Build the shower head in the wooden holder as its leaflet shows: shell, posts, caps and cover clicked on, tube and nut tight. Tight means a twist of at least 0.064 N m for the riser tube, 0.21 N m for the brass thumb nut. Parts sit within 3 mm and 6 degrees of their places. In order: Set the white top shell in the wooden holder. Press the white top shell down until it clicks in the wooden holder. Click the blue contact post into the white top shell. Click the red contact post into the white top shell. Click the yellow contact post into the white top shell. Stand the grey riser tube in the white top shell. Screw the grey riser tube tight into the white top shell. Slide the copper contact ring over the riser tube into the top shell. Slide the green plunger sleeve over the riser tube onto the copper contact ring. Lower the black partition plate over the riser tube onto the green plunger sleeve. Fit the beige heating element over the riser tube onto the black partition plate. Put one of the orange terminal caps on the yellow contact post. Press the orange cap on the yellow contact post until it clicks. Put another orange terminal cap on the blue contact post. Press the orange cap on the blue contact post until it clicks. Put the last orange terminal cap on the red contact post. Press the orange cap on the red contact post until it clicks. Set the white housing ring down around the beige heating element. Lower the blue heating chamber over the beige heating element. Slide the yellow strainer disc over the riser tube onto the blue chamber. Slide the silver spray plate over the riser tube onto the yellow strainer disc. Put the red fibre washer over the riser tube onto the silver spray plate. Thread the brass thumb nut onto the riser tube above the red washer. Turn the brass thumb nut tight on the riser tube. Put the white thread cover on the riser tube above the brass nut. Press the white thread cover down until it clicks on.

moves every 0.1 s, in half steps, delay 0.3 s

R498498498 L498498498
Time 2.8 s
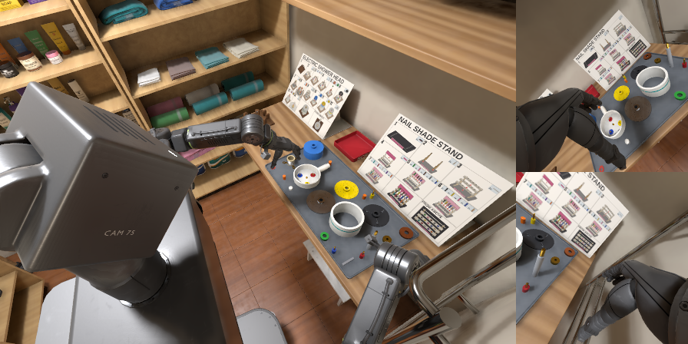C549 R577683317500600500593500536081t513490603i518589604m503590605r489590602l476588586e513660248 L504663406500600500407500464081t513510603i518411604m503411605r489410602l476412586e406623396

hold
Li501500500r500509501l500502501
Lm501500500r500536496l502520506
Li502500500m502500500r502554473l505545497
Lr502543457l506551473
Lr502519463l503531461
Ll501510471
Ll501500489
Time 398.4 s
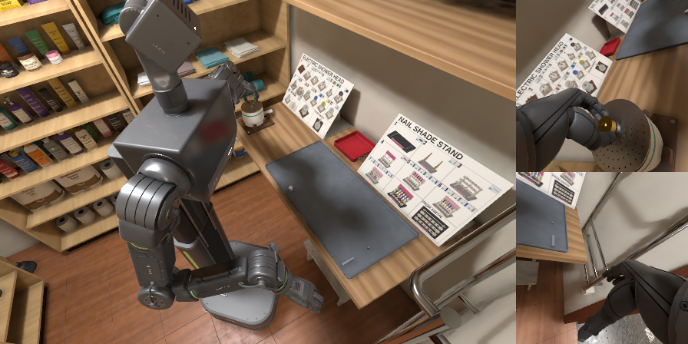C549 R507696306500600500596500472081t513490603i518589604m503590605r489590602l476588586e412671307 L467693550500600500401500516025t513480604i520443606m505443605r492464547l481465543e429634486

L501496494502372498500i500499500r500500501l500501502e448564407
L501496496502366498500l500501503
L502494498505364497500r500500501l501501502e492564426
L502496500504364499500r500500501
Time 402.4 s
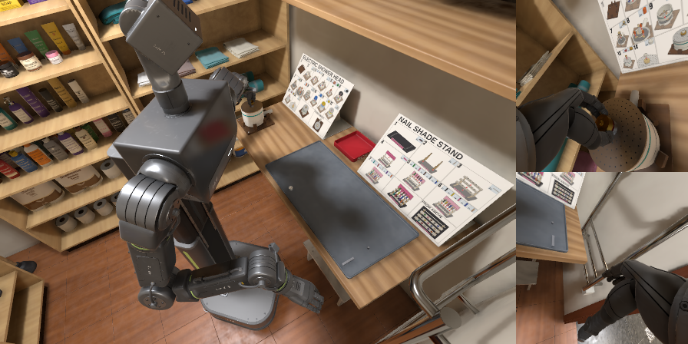C549 R507696306500600500596500472081t513490603i518589604m503590605r489590602l476588586e412671307 L467694549500600498489498401026t512478604i520441605m505439605r492467550l482466545e425655464

Lr500500498
Lt502492498i500505499m500504499r500500498l501499498
L500498500502504500500r500500498l500500498
L500498498500540500500m500503499r500500498l500500498
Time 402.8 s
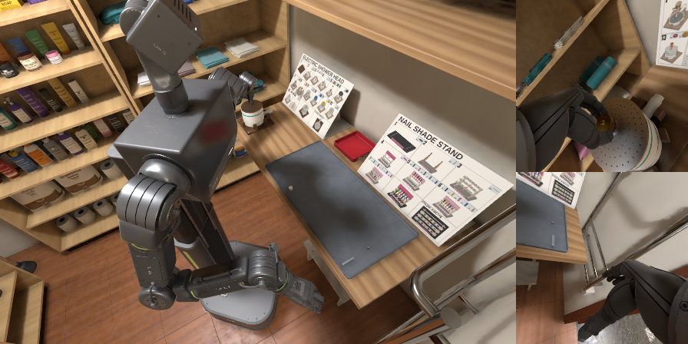C549 R507696306500600500596500472081t513490603i518589604m503590605r489590602l476588586e412671307 L467694549500600500522500402023t511476604i520441605m505441605r492466553l482467547e430658464

L500498498500584500500t502491498i499504499r500500498l500500498
L498498498500616500500
L498498498500630498500
L498496498500632498500t502489497i499505499m500504499r500499499l500499499e448432532
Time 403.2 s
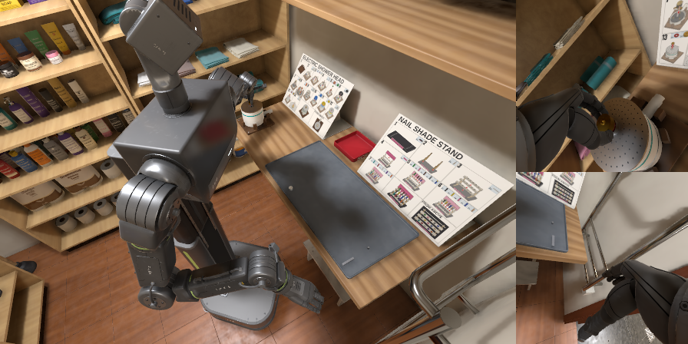C549 R507696306500600500596500472081t513490603i518589604m503590605r489590602l476588586e412671307 L467694550500600500518500402023t512477604i520441605m505441605r492466550l482466545e429658463

L500496500500632498500t502488497i499507499m500506499e481446542
L502496500501634496500t502488497r500499499
L502496498501636496500r500499499
L504496499501636496500
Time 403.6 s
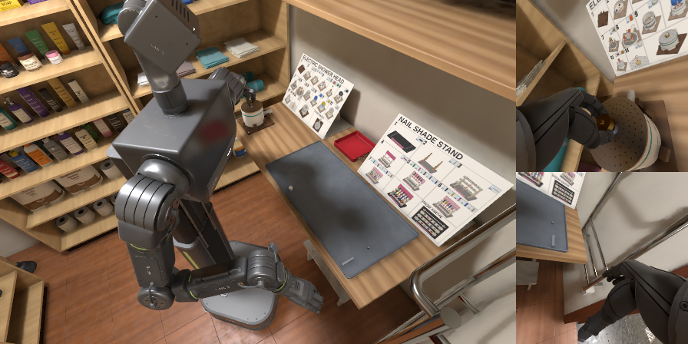C549 R506696306500600500596500472081t513490603i518589604m503590605r489590602l476588586e412671307 L466694549498600499450498414023t512476604i520440605m505440605r492466549l482466544e417647467

L505496497501628496500t502487496
L505496497501592496500
L505494495501550496500
L505496495500520498500
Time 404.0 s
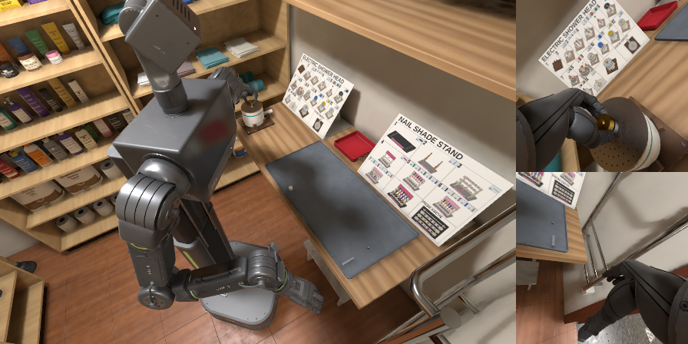C549 R507696306500600500596500472081t513490603i518589604m503590605r489590602l476588586e412671307 L466694550498600500401498483022t512476604i519441605m505441605r492465548l482465543e424638481

L503496494
hold
hold
hold
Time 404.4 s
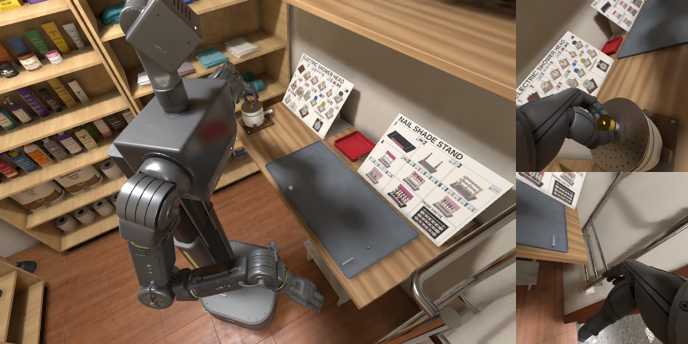C549 R507696306500600500596500472081t513490603i518589604m503590605r489590602l476588586e412671307 L466694550501600500401501513023t512477604i519442605m505442605r492465548l482465543e429636485

L503496494502502502500t501493498i500503499m500502499e495492503
L503496494502504502500t500499500i500499500m500500501e497490506
L503496496t500501500m500499500e501490508
L502498498500496500500t500501500i500498500m500498500
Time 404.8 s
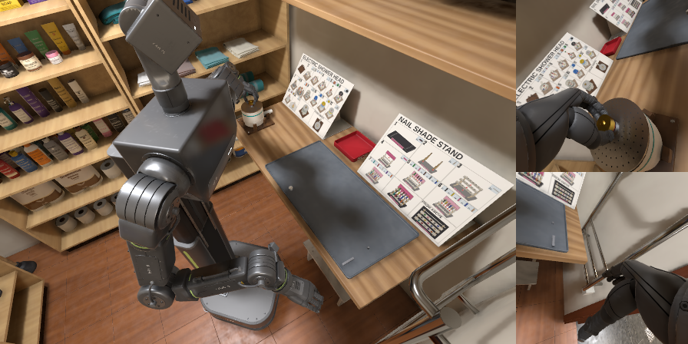C549 R507696306500600500596500472081t513490603i518589604m503590605r489590602l476588586e412670307 L466694550501600500401501514023t512477604i519442605m505442605r492465548l482465543e429635485

L502500498500458500500i500498500m500498499
L500500498500416500500i500499500e441534440
L500498498500386500500e435554415
L501496496502370498500i500501500
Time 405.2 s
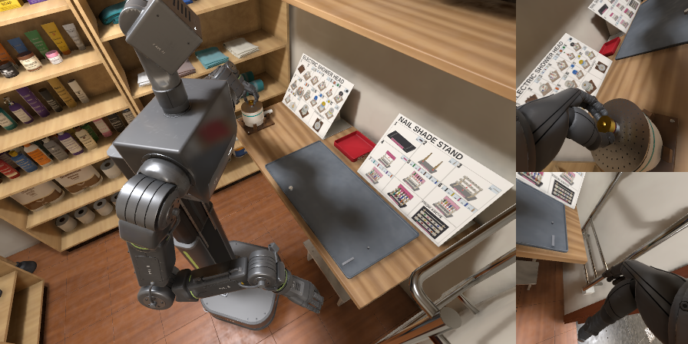C549 R507696306500600500596500472081t513490603i518589604m503590605r489590602l476588586e412671307 L467694550500600500400500510028t512480604i519440605m505440605r492465548l482465543e427635485

L501496496502366498500e458550418
L503496496504364499500t501501500r500500501l500500501
L504496499505366497500
L504496501504364499500t500501500
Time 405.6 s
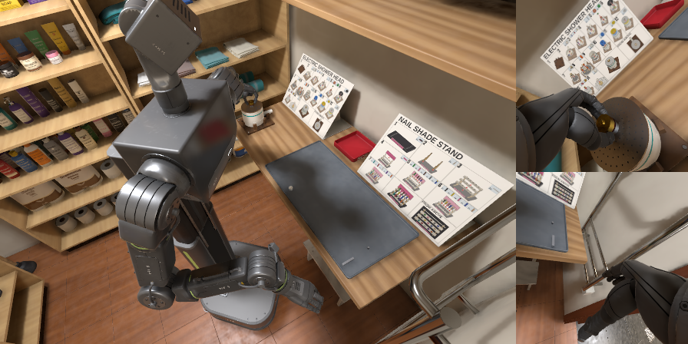C549 R507696306500600500596500472081t513490603i518589604m503590605r489590602l476588586e412671307 L466694550498600499417498444028t512480604i519440605m505439605r492465548l482465543e417642472

L502496500504364499500m500501500
L500494502506370501500t500498500i501500500m501499500r500501507l501502506
L500494500506404501500t500496500e565542498
L500494500504444503500
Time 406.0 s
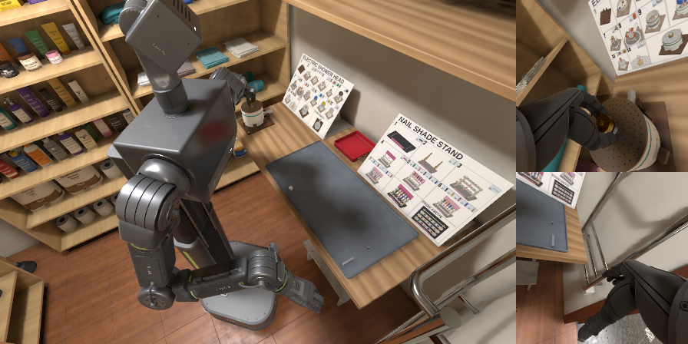C549 R507696306500600500596500472081t513490603i518589604m503590605r489590602l476588586e412671307 L467694550500600498470498405029t512481604i519440605m505439605r492465548l482465544e419649465

L500496498502474502500t501499500m500501500r500500502
Lt501495499i499503500m500503500r500500499
L498498500502494500500t501490497i499505499m500505499r500500497l500500498
L498498500500504500500t501489497i499506499m500505499
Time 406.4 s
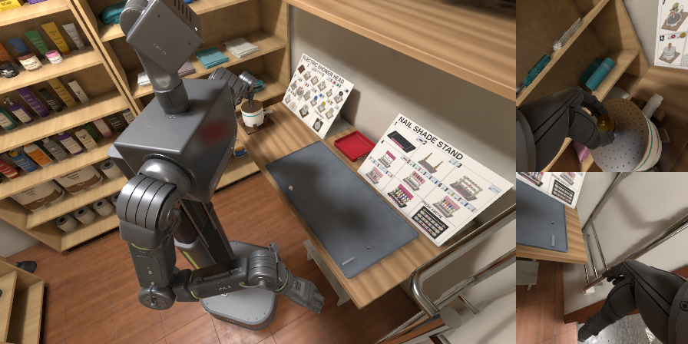C549 R507696306500600500596500472081t513490603i518589604m503590605r489590602l476588586e412671307 L467694550500600500521500402027t512479604i520440605m506438605r492466555l482467550e429658464

L500498500500542500500t501492498i500504499m500503499r500500498
L500498498500584500500t501491498r500500498l501500498
L498498498500616500500t501490497i499504499r500500498
L496498499500630498500t500488497i499504499m500504499r500500498l500500498
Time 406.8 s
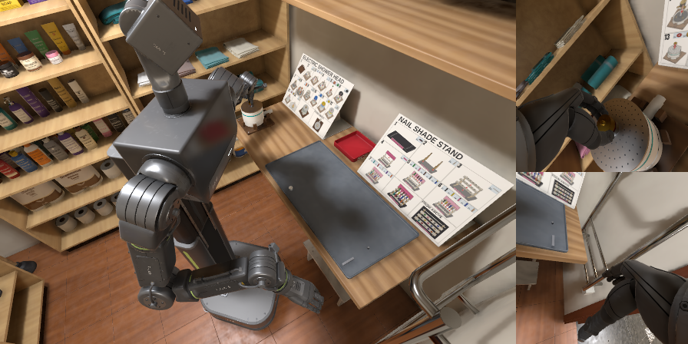C549 R507696306500600500596500472081t513490603i518589604m503590605r489590602l476588586e412671307 L467694550500600500517500402023t513477604i520442605m506441604r492466553l482467548e429657464

L496498499500632498500r500500498l500500498e448432532
L498496502501634496500t500488497i499506499m500506499r500500498e481446542
L500496502501634496500i499507499r500500498l500500498
L500496502501636496500l500499498
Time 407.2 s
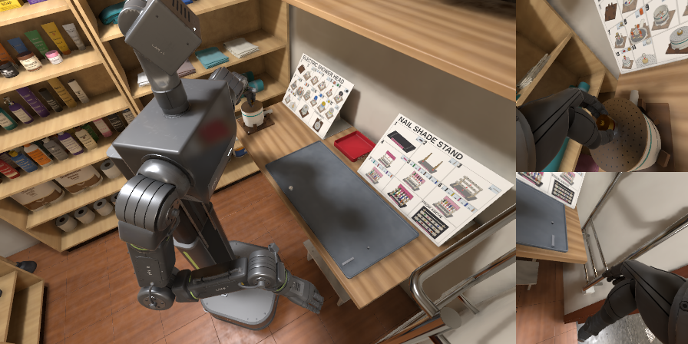C549 R507696306500600500596500472081t513490603i518589604m503590605r489590602l476588586e412671307 L467694549498600499458498409022t513476604i520442605m505441604r492466551l482467546e419650465

L502498502501636496500
L502496500501630494500t500491498i500505499m500504499r500499499
L504496501501596494500t500497500i500501500m500501500r500499500l500500501e564458569
L504496499501554496500t500501500i500499500m500499500r500500501l500501501
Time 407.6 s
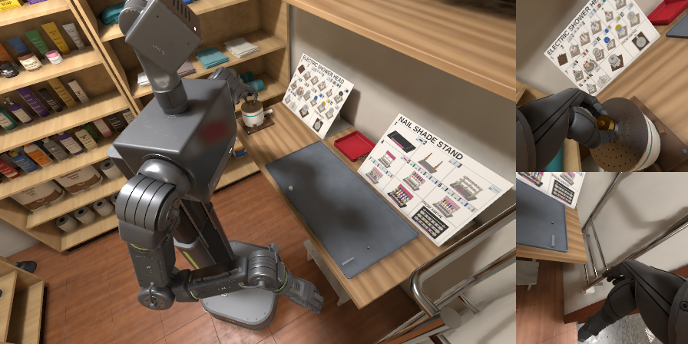C549 R507696306500600500596500472081t513490603i518589604m503590605r489590602l476588586e412671307 L466694550498600499407498464022t513476604i520443605m505441605r492466548l482466544e418641474

L502496498500524500500i500498500m500498500
L500498498500504500500t499500499i500497500m500497500
L500498498500462500500i500498500m500499500
L502500498500416500500m500501500
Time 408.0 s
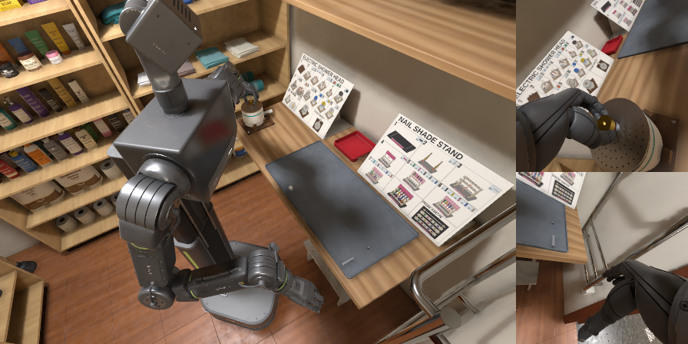C549 R507696306500600500596500472081t513490603i518589604m503590605r489590602l476588586e412671307 L466694550500600500401500514025t514479605i520442605m505441605r492466549l482467544e428635485

L501498496500384500500t498499500e431552414
L501496496502370498500i500501500
L501494496502366498500e460550419
L503496496502366498500
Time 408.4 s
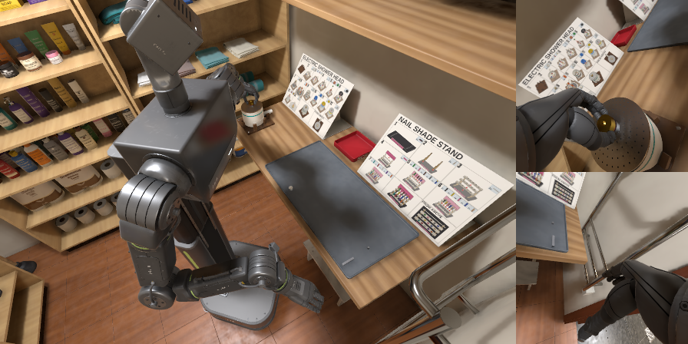C549 R507696306500600500596500472081t513490603i518589604m503590605r489590602l476588586e412671307 L467694550499600500401499488027t514480604i520440605m505440605r492466549l482467544e424636482

L505496497504366499500t501500500e513564441
L504498499504366499500
L502496500504364499500e563568474
L498496502504368501500t500499500i500503500m499500500r499500507l500500506
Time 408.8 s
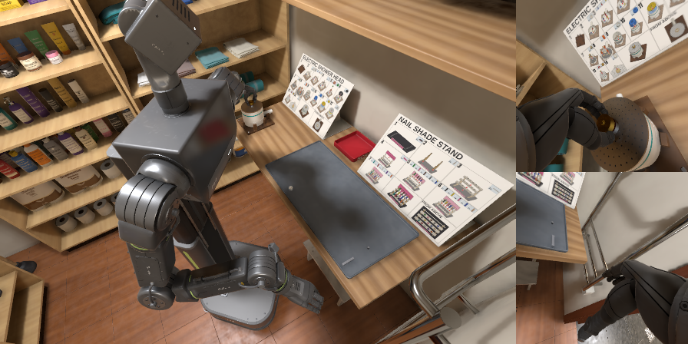C549 R507696306500600500596500472081t513490603i518589604m503590605r489590602l476588586e412671307 L466694550499600498437498423026t512479604i520440605m505440605r492466549l482467544e417644469

L500494500504404501500t500501500i500505500m500499500
L500496500504444503500i500505500m500499500
L498498498502476502500t500498500i499501500m500502500r500500501
L496498497502490502500t500492499i499503499m500504499r500500498l500500498
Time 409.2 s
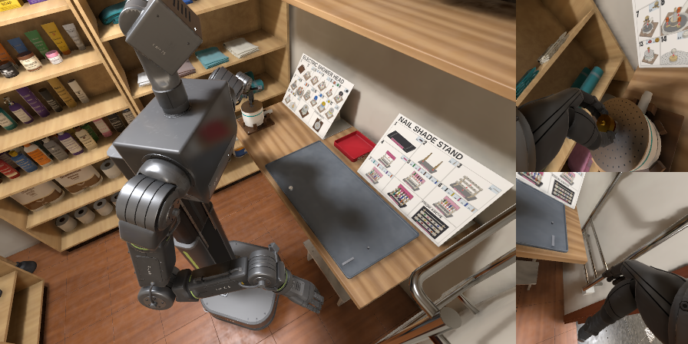C549 R507696306500600500596500472081t513490603i518589604m503590605r489590602l476588586e412671307 L467694550501600499513499401026t513479604i520442606m505439605r492466554l482467549e428657464

L496498497500494502500t500494499i499502499l501500498
L498498498500502500500t500494499i499504499m500503499r500500497
L498498498500540500500t500493498i499505498m500504499l501500498
L498498498500584500500t500491498i499506499m500505499r500500498
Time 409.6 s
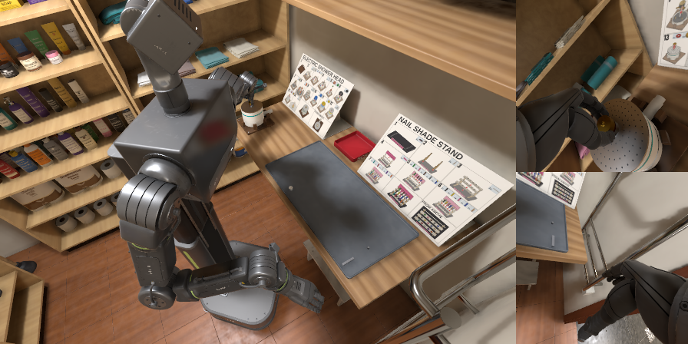C549 R507696306500600500596500472081t513490603i518589604m503590605r489590602l476588586e412671307 L467694550500600500523500403024t513478604i520443606m505441605r491466554l482467549e431658464

L496498497500618500500t500490498r500500498l500500498
L494498497500630498500t500489497i499506499m500505499r500500498l500500498
L494498499500634498500t500487496i499507498m500506498r500500498e446430532
L496498499500634498500r500500498l500499498e479446541
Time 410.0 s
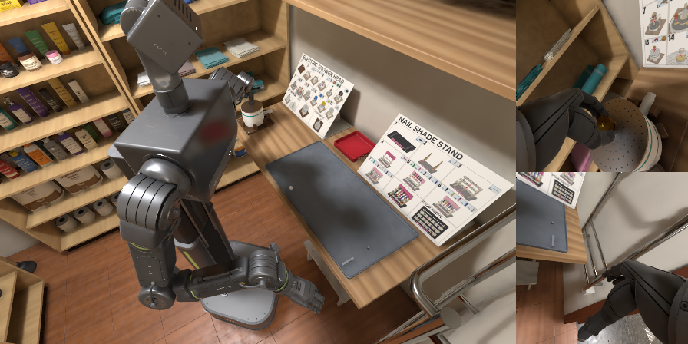C549 R507696306500600500596500472081t513490603i518589604m503590605r489590602l476588586e412671307 L467694550499600499486499401022t513477604i520444605m505442605r492466552l482467547e423653464

L498496502501634496500i499508498m500507498r500499498
L498496502501636496500t499488497r500499498l500499498
L500496502501636494500
L500496500501630494500
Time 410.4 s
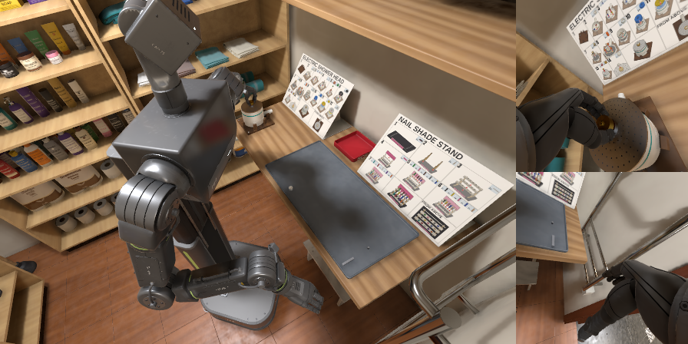C549 R507696306500600500596500472081t513490603i518589604m503590605r489590602l476588586e412671307 L467694549498600499421498439021t514476604i520444605m505442605r492466549l482466544e417643471

L502496500501594494500
Lt498488496r500499499l500499500
hold
hold
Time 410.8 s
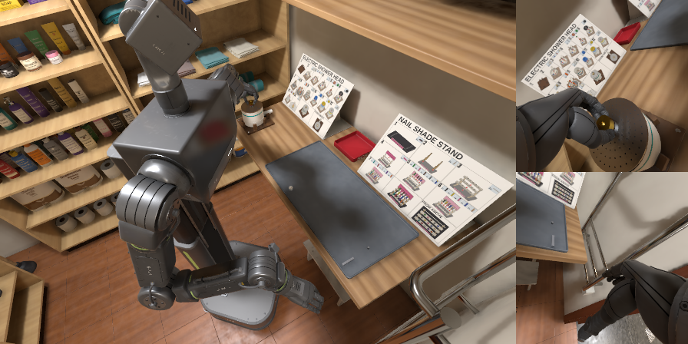C549 R507696306500600500596500472081t513490603i518589604m503590605r489590602l476588586e412671307 L466694550499600500400499500021t514477604i520444605m505442605r492465548l482466543e424638481

hold
hold
L502496500500502500500t499493498i500503499m500503499e499490506
L502496500502504500500t500499500i500499500m500499500e499486508
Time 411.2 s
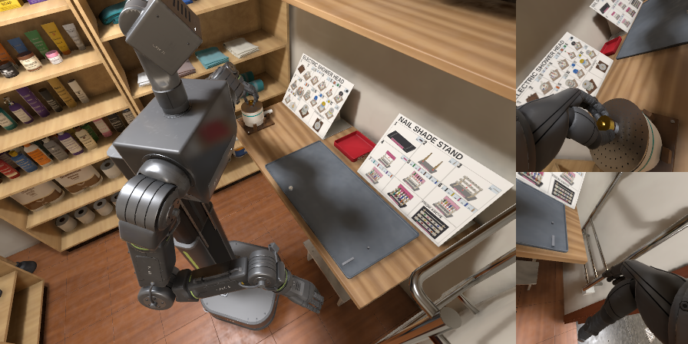C549 R507696306500600500596500472081t513490603i518589604m503590605r489590602l476588586e412671307 L466694550501600500401501514021t514477604i520444605m505442605r492464547l482465543e429636485

L502496500502506500500t500501500
L502496500500498500500t499501500i500498500m500498500
L500498500500460500500t499502500i500498500m500498500
L500500498500416502500e437534437
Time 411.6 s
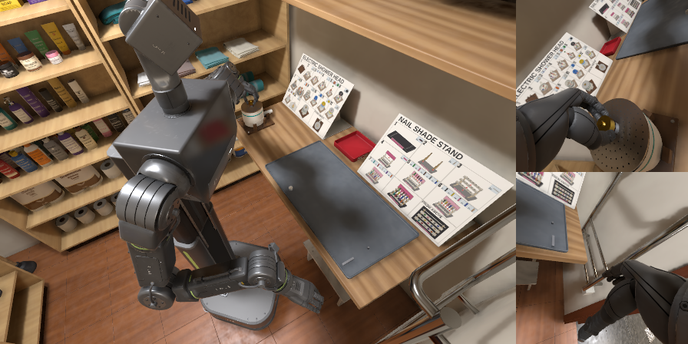C549 R507696306500600500596500472081t513490603i518589604m503590605r489590602l476588586e412671307 L467694550500600500401500516024t515479604i520443605m505441605r492464547l482465543e429634486

L499498496500384500500m499500500e431556412
L499496496502370498500m500501500
L501496496502366498500e458550420
L505496497505366497500
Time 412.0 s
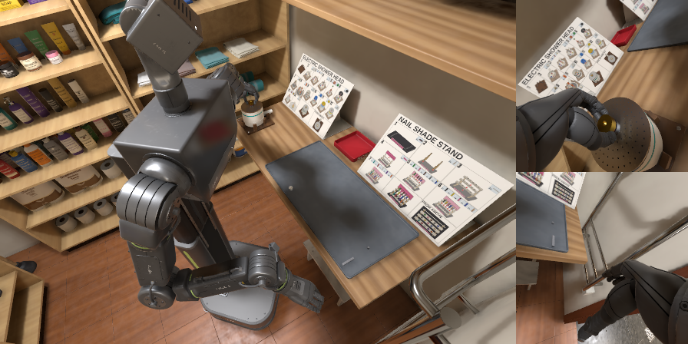C549 R507696306500600500596500472081t513490603i518589604m503590605r489590602l476588586e412670307 L467694550498600499402498479028t514481604i520441605m505440605r492464547l482465543e422638479

L504496499505366497500
L502496500504366499500i499501500
L502496500504364499500
L500496500504370501500t499498500i500503500m500502500r500502508l501502507
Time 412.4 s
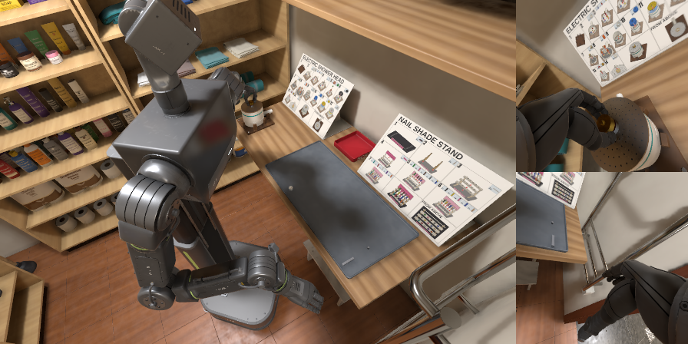C549 R507696306500600500596500472081t513490603i518589604m503590605r489590602l476588586e412671307 L467694550499600499445498417028t514481604i520440605m505440605r492464547l482465543e417647467

L500496500504404501500t499496500i500506500m500504500e565540500
L500496498502446502500t499496500i500501500m500505500
L498498498500476502500t500498500i500502500m500501500
L498498498500490502500t502492498i500504498m500502498r500499499l500500499
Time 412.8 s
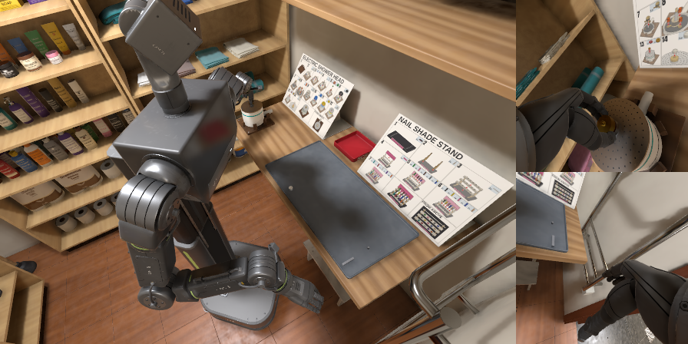C549 R507696306500600500596500472081t513490603i518589604m503590605r489590602l476588586e412671307 L467694550501600500513500401026t513480604i520442606m505441605r492467553l482467548e428657464

Lt503489497i499506498m500504498r500500497l500500498
L500498498500504500500
L500498498500542500500t502489498i499507499m500504499r500500498l501500498
L500498498500584500500r500500498l501500498
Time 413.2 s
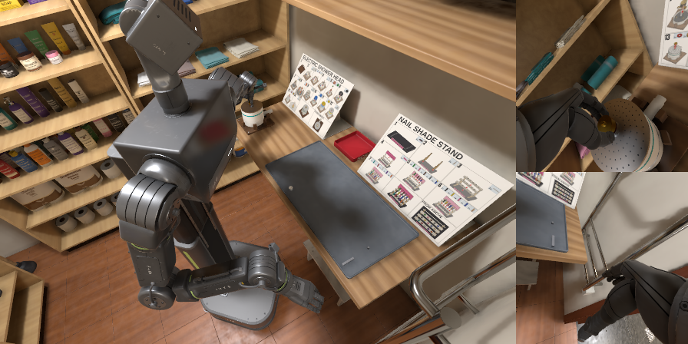C549 R507696306500600500596500472081t513490603i518589604m503590605r489590602l476588586e412671307 L467694550500600500524500403023t512479604i520443605m505443605r492466554l482467549e430658464

L500498498500616500500r500500498
L498498498500628498500t502489497i499507498m500504499r500500498l500500498
L498498498500632498500t503487497i499508498m500505499r500500498l500500498e451434531
L498498500500634498500t503486496i499509497m500506498r500500498e483448540
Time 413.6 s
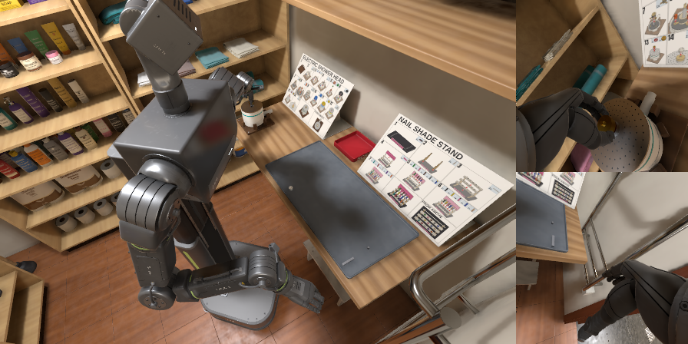C549 R507696306500600500596500472081t513490603i518589604m503590605r489590602l476588586e412671307 L467694550499600499495499400023t512478604i520443606m505443605r492466551l483467547e426655464

L500498500501634496500i499510497r500499498l500500498
L500498500501636496500t502486496l500499499
L502498498501636496500l500499499
L502496498501630496500t501489497i499508498m500504499
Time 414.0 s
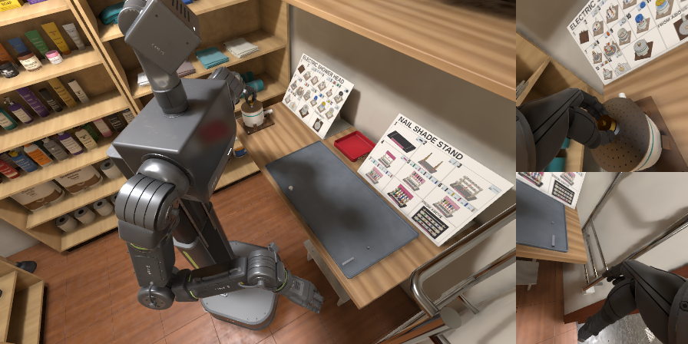C549 R507696306500600500596500472081t513490603i518589604m503590605r489590602l476588586e412671307 L466694550498600499421498439022t514478604i520443605m505443604r492466549l482467544e417643471

L503496496501594496500t500496500i500503500m500501500e562458569
L503496496500554498500t500501500i500499500m500499500l500501500
Lt500501500i500498500
L501498496500502500500t500501500i500498500m500498500
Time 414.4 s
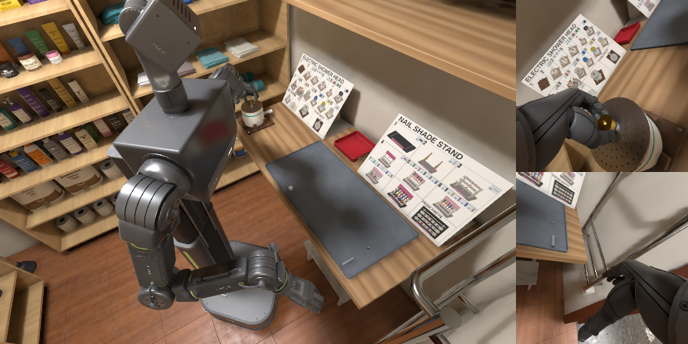C549 R507696306500600500596500472081t513490603i518589604m503590605r489590602l476588586e412671307 L467694550499600500400499501022t514478604i520443605m505443605r492466548l482466543e425638481

L500498498500460500500t500501500i500498500m500498500
L500500498500416500500m500498500
L498498498500384500500m500499500e431552414
L499496496502370498500
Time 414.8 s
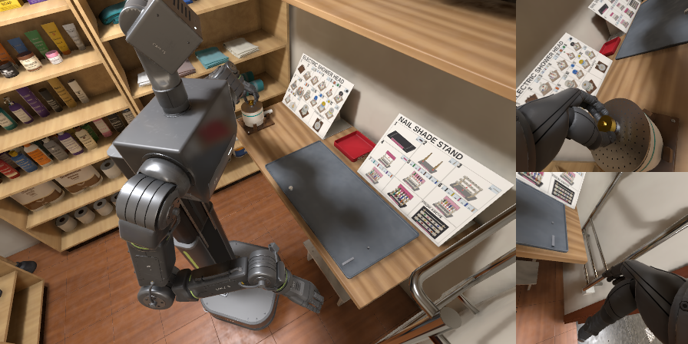C549 R507696306500600500596500472081t513490603i518589604m503590605r489590602l476588586e412670307 L467694550500600500401500514027t514480605i521441606m505442605r492466548l482467544e429634486

L501494496502366498500t500501500r500500501l500500501e458550418
L505494497504366499500l500500503
L504496499505366497500r500500502l500500502
L504496501504364499500
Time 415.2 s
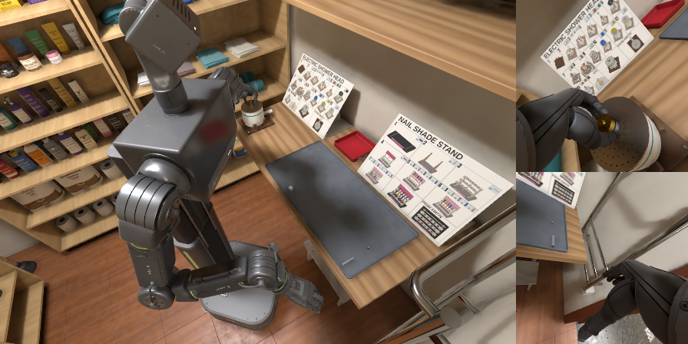C549 R507696306500600500596500472081t513490603i518589604m503590605r489590602l476588586e412671307 L466694550498600499417498444029t514481605i521439606m505439605r492466548l482467544e417642472

L504496503504364499500r500500502l501500501
L502494502506370501500t499497500i499504500m501502501r500501506l501500504
L500494500506404501500t499494500i499506500m501499501
L500496498504444501500i500506500m500499500l500500503
